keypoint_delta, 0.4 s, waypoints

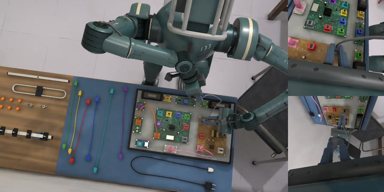R 229 1109 232, 42 80 -42, 7 44 90, 17. L 304 1343 167, -71 70 10, 14 0 99, 11. Base. Camera 1420, 1 98 21, 100 -1 0

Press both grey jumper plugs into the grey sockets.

R500500500502507516499493486 L500515499499501490502500510 B499500500
